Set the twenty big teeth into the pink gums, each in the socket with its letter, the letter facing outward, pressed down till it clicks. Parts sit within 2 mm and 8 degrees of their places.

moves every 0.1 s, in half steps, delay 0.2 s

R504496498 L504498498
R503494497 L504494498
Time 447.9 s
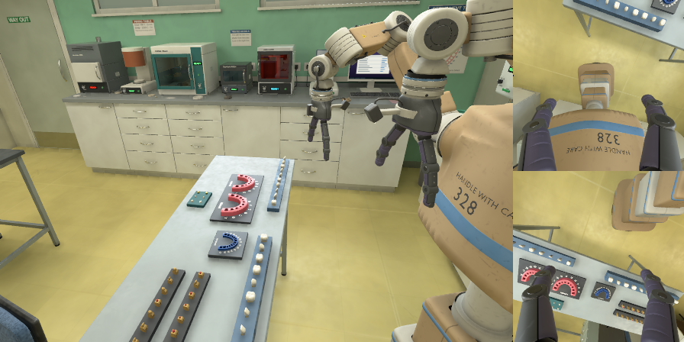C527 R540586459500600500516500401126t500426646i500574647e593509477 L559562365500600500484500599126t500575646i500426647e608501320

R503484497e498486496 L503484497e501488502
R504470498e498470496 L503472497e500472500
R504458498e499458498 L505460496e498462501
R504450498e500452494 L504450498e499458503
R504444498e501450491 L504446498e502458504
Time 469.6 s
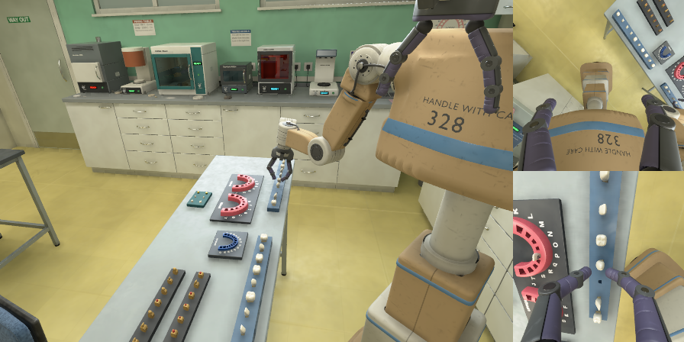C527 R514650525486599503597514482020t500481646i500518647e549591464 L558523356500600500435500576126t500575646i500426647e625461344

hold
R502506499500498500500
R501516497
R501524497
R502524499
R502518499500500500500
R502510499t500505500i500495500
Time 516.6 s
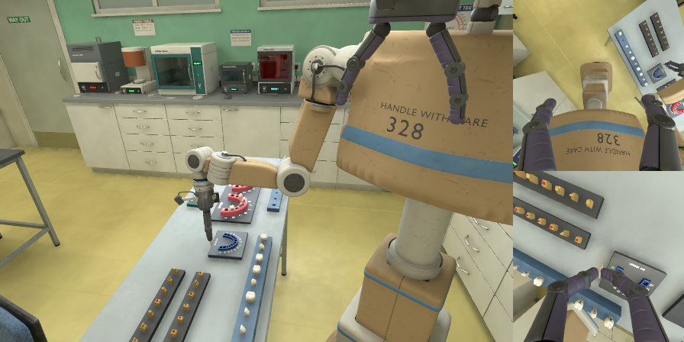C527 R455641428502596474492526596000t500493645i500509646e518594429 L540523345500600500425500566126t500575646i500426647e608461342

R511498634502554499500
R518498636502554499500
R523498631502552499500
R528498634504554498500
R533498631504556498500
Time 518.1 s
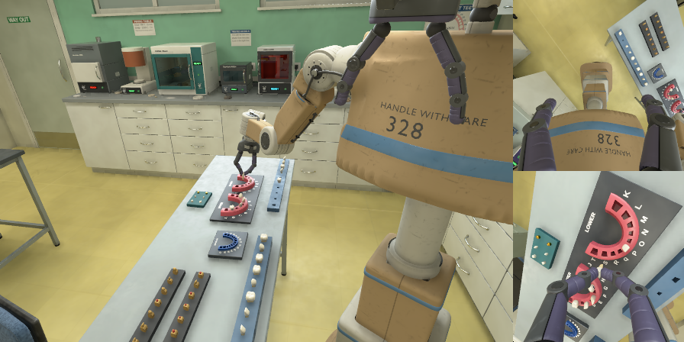C527 R479641527475597494595526518000t500493645i500509646e509581469 L540523345500600500425500566126t500575646i500426647e608461342

R519510525501514497500
R512508514502508499500
R508504508502506499500
R505502502
R504500500
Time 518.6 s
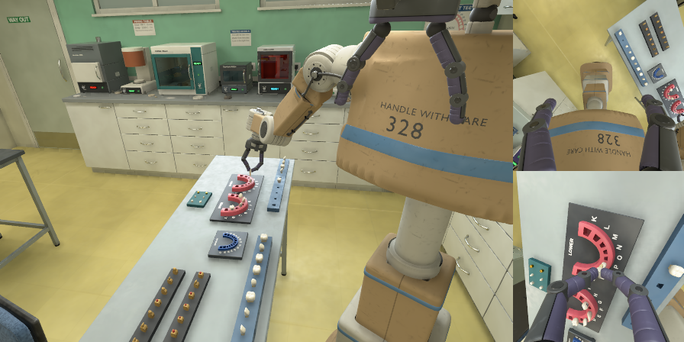C527 R484644536474597498597526504000t500493645i500509646e509578474 L540523345500600500425500566126t500575646i500426647e608461342

hold
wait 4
R503496497
hold
hold
hold
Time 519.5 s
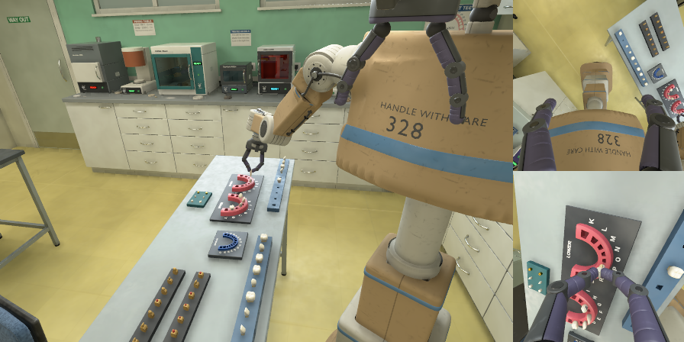C527 R484645536475597499597525503000t500493645i500509646e509578473 L540523345500600500425500566126t500575646i500426647e608461342

R502504499502502499500
R502512499
R503516501502502499500
R503514503
R503510501
R501504497
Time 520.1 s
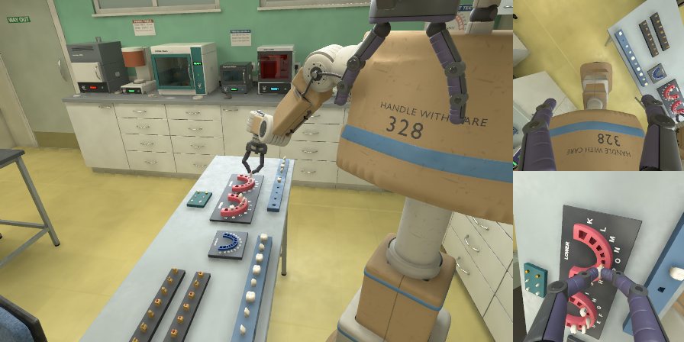C527 R484648536476597500597524502000t500493645i500509646e508577473 L540523345500600500425500566126t500575646i500426647e608461342

R501500497
hold
hold
hold
hold
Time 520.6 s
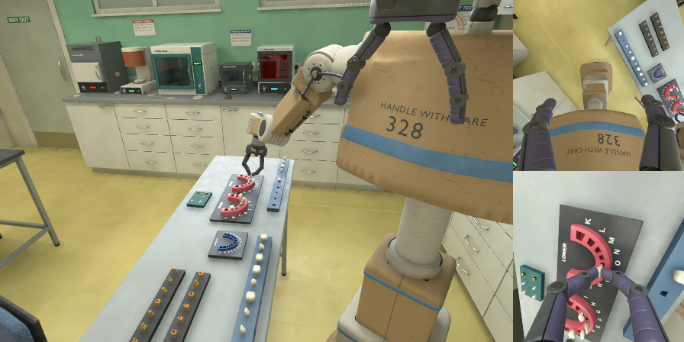C527 R484649536476597500597524502000t500493645i500509646e508577473 L540523345500600500425500566126t500575646i500426647e608461342

R504498500
R504502500497500499500
R501504497
R501508497
R504514498
R504518500
R504520500
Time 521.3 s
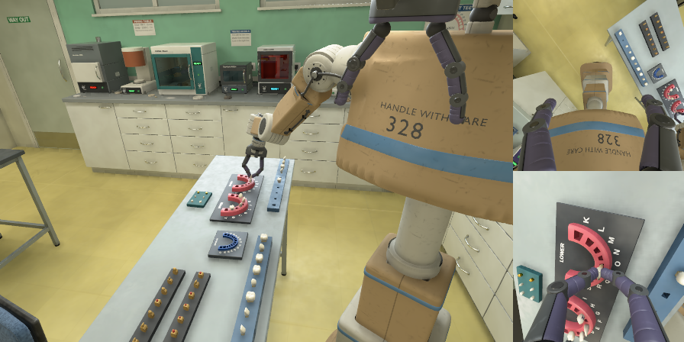C527 R484652536476597499597524501000t500493645i500509646e508576475 L540523345500600500425500566126t500575646i500426647e608461342

R502518499
R503516497
R503520497
hold
R503516497
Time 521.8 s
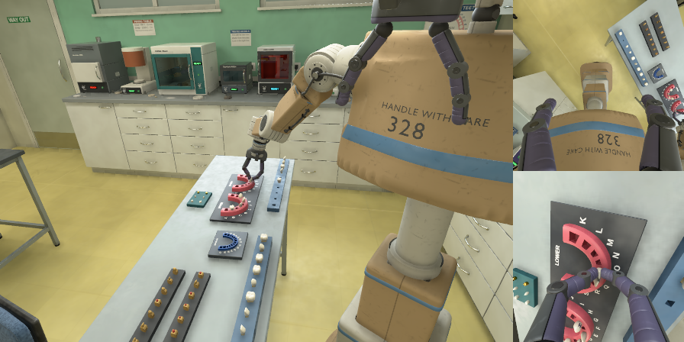C527 R484655536476597500597524502000t500493645i500509645e509575477 L540523344500600500425500566126t500575646i500426647e607461342

R503508497
R503498497
R503492497
R503490497
R503488497
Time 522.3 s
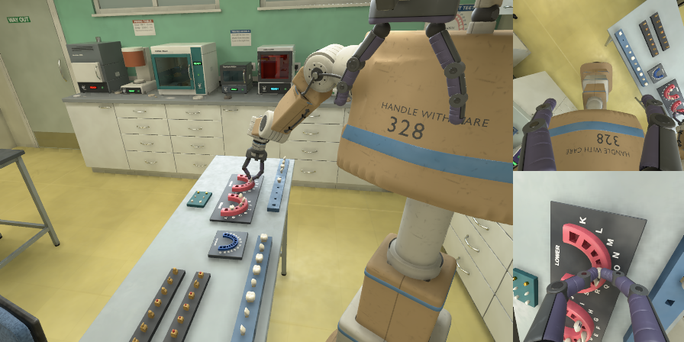C527 R484655536476597499597524501000t500493645i500509645e508576476 L540523345500600500425500566126t500575646i500426647e607461342

hold
R504490498
hold
hold
R504492498t500518490i500471483
Rt500506497i500489495
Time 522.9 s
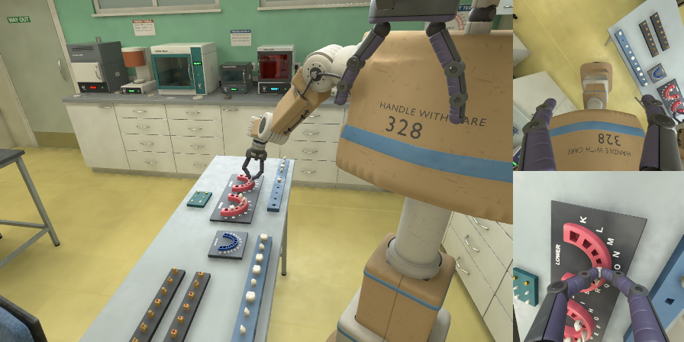C527 R484655536476597499597524501000t500493645i500509646e508576475 L540523345500600500425500566126t500575646i500426647e608461342

R504482498t500499500i500501500
R503468497t500497500i500503500
R497456488500494500500t500494501i500505500
R487454475500488500500t500492501i500506500
R474468453500476500500t500494501i500504501
R462486431498464501500t500496501
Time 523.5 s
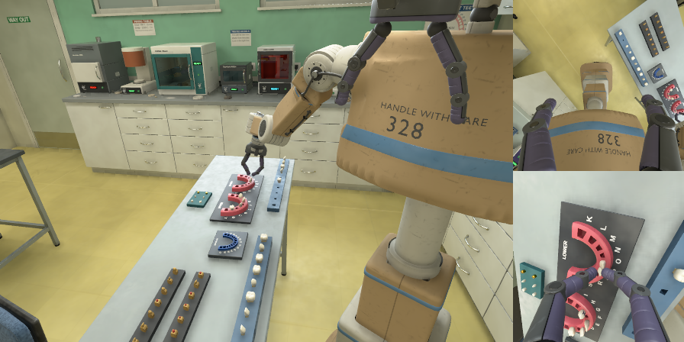C527 R483647534476597499597524506009t500488645i500514646e508578472 L540523345500600500425500566126t500575646i500426647e608461342

R454496411498454501500
R450498395498448501500i500501500
R452498386498446501500t500499500
R455498382498444501500
R460498380498444501500
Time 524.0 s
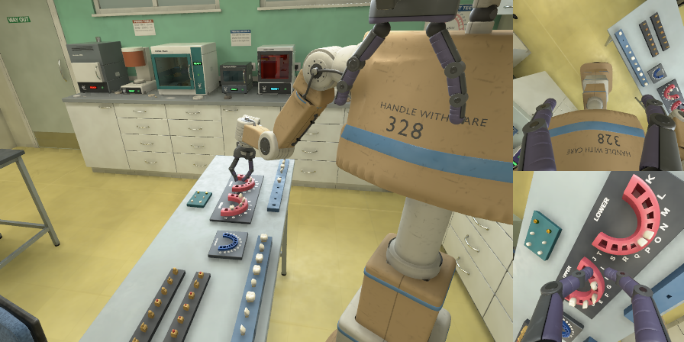C527 R470645510479597490587523544016t500484646i500516647e510587458 L540523345500600500425500566126t500575646i500426647e608461342

R465498380498446501500
R470498376496444502500
R474498376496444502500
R480498374498446501500
R485496376498446501500
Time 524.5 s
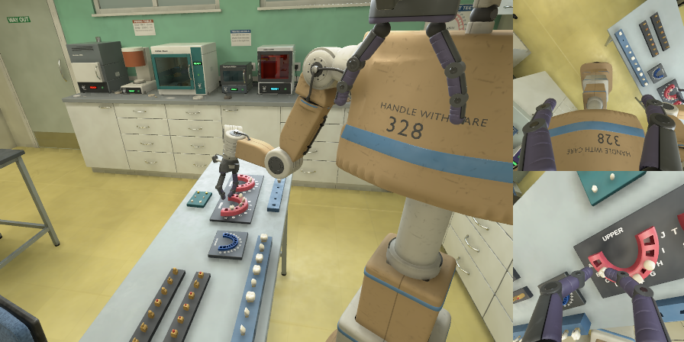C527 R460645477487597481553523581016t500483646i500517647e515593444 L540523345500600500425500566126t500575646i500426647e608461342

R490496372498444501500e512508452
R493498370497444499500
R498498371498446501500
R503496373498446501500
R508496375498446501500
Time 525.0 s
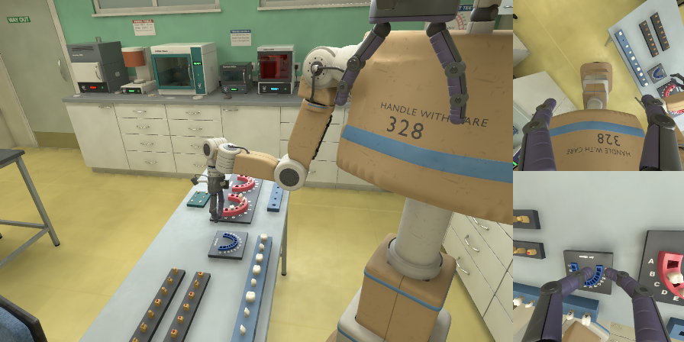C527 R457645443499597477508523597016t500483646i500517647e520595432 L540523345500600500425500566126t500575646i500426647e608461342

R514498377496446502500
R518498377496446502500
R521496379498446501500
R527496378498446501500
R531496383497448499500
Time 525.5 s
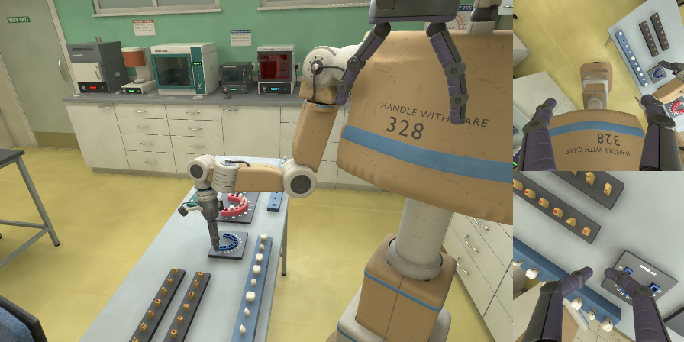C527 R461645409510597479459523588016t500483646i500517647e522595424 L540523345500600500425500566126t500575646i500426647e608461342

R533498388497446499500
R538498389498446501500
R543496391498446501500
R545496394498448501500
R543496406498452501500
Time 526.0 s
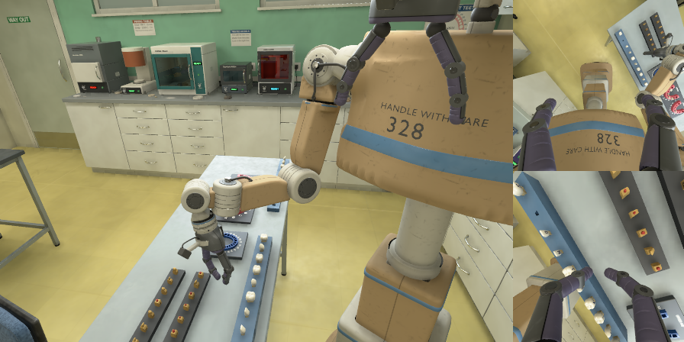C527 R470645378519597487421523557016t500483646i500517647e521592413 L540523345500600500425500566126t500575646i500426647e608461342

R542496419498456501500
R536496435498464501500
R530498448497470499500
R522498465497480499500
R518498475500486500500
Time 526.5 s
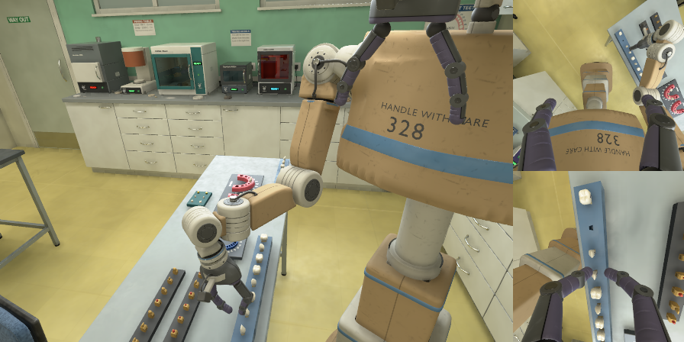C527 R479645358523597495406524524016t500483646i500517647e520589404 L540523345500600500425500566126t500575646i500426647e608461342

R512496486500492500500
R508496492498496501500
R506498498498498501500
hold
hold
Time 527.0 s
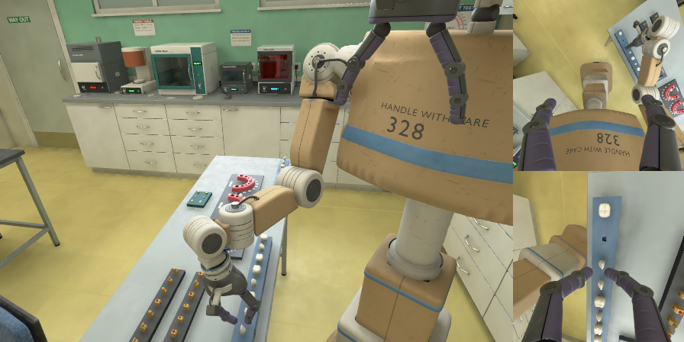C527 R482645354523597496404524516016t500483646i500517647e520588401 L540523345500600500425500566126t500575646i500426647e608461342

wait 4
R503496503
hold
hold
hold
R503508501
R503518501
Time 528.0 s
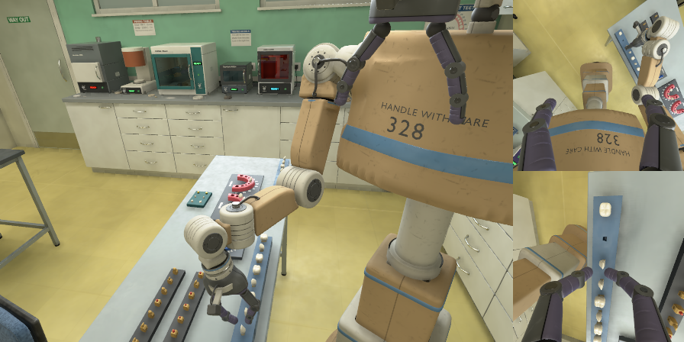C527 R482645355523597496404524516016t500483646i500517647e520588402 L540523345500600500425500566126t500575646i500426647e608461342

R503524501
R503524501
R503518501
R503510501t500505500i500495500
R503502501501500502500
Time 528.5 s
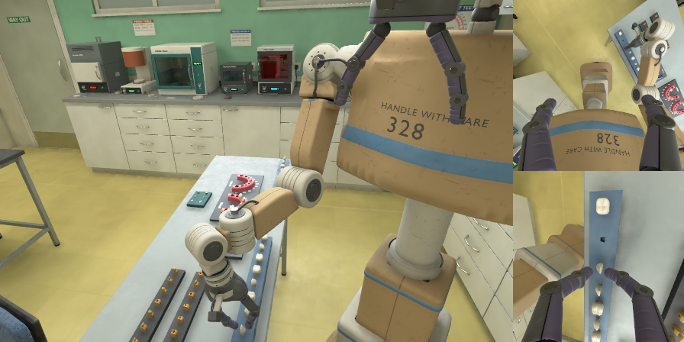C527 R482651355524597496404524516016t500483646i500517647e520588401 L540523345500600500425500566126t500575646i500426647e608461342

Rt500505500i500495500
Rt500505500i500495500
Rt500505500i500495500
Rt500503500i500498500
Rt500510495i500485493
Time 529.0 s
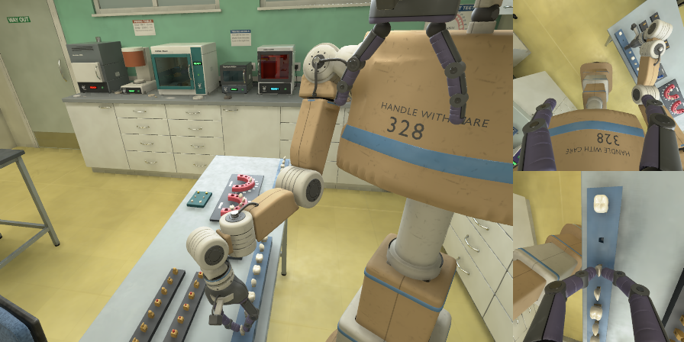C527 R482652355523597496404523516004t500490646i500511647e520588402 L540523345500600500425500566126t500575646i500426647e608461342

Rt500520488i500471482
R504496498t500527482i500461472
R504482498t500525484i500463474
R503468501i500462474
R496458512500508500500
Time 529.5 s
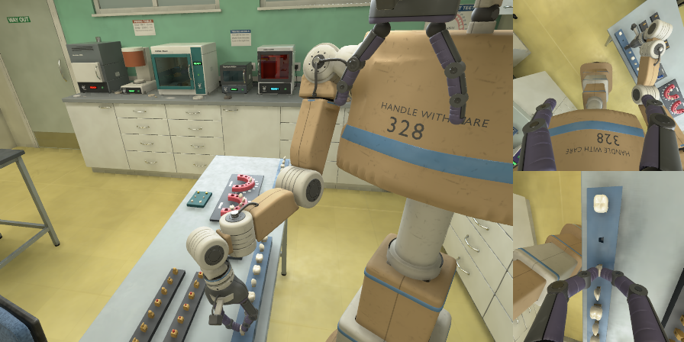C527 R482652355523597496404523516000t500493645i500509646e520588402 L540523345500600500425500566126t500575646i500426647e608461342

R489454526500518500500
R478458546500532500500
R469472565502546499500
R462486585501558497500
R457494600500568500500
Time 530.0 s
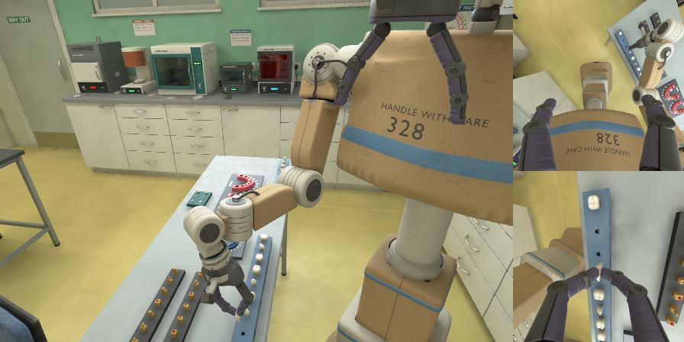C527 R478642362522597492408523533000t500493645i500509646e520590407 L540523345500600500425500566126t500575646i500426647e608461342

R459496608502572499500
R461496614502572499500
R465498619503572501500
R469498622503572501500
R473498622502572499500
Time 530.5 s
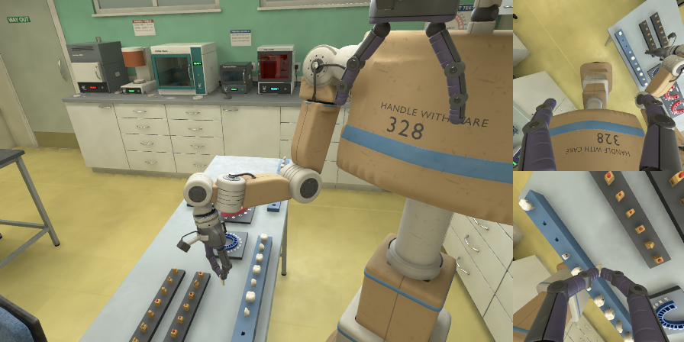C527 R466641389513597480446524581000t500493645i500509646e523595420 L540523345500600500425500566126t500575646i500426647e608461342

R478498624502572499500
R484498626503572501500e506504530
R488498626503572501500
R494498626502572499500
R499498626502570499500
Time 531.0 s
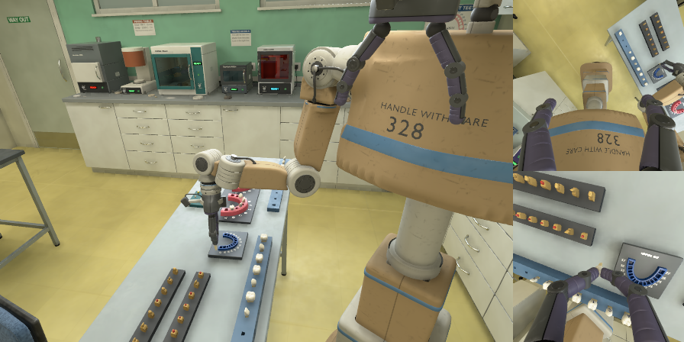C527 R459641423498597476508524597000t500493645i500509646e525596429 L540523345500600500425500566126t500575646i500426647e608461342

R503498631502572499500
R507498631504572498500
R512498627504572498500
R519496629503572501500
R523496627503572501500
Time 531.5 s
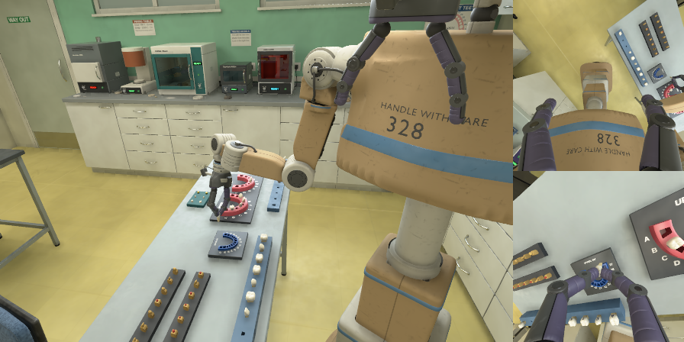C527 R459641457484597482567524571000t500493645i500509646e523596438 L540523345500600500425500566126t500575646i500426647e608461342

R528498625502572499500
R534498622501570497500
R538498623502572499500
R541498619504572498500
R545498613503570497500
